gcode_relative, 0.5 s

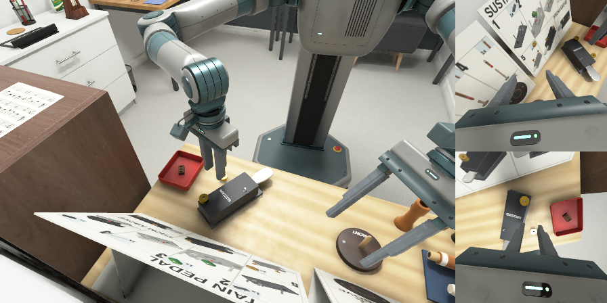R 662 -293 96, 0 -1 -100, -51 -86 0, 35. L 812 1 183, 36 -54 -76, -83 -56 1, 80. Base. Camera 1035 -145 590, -65 -19 -73, -25 97 -3

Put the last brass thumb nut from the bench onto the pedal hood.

T1 G91 G1 X-31.8 Y4.3 Z-32.7 A0.1 B-0.2 C49.0 S34.6
